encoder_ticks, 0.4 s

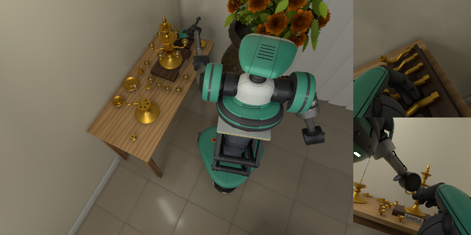R joints -19 29 3 134 113 -73 -60, 249 -59 881, -20 78 -59, 24 62 74, 96, tips 15 -12 123, 21 106 124, 4 106 125, -13 107 122, -28 104 102. L joints 63 14 6 36 -31 -60 77, 711 487 761, 28 3 -96, -21 -97 -9, 24, tips 15 -27 124, 24 -66 125, 6 -66 125, -10 -40 66, -22 -39 59. Torso joints 198. Base. Camera -587 169 2022, 42 17 -89, 20 -97 -9
1832,2380,2083,3574,3329,1212,1368,96,15,-12,123,21,106,124,4,106,125,-13,107,122,-28,104,102,2766,2210,2117,2458,1690,1364,2922,24,15,-27,124,24,-66,125,6,-66,125,-10,-40,66,-22,-39,59,198,0,0,2048

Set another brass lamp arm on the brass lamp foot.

1832,2380,2083,3573,3329,1212,1368,96,15,-12,123,21,106,124,4,106,125,-13,107,122,-28,104,102,2765,2210,2116,2458,1690,1363,2922,14,15,-32,124,24,-62,125,6,-61,125,-10,-40,66,-21,-39,59,198,0,0,2048
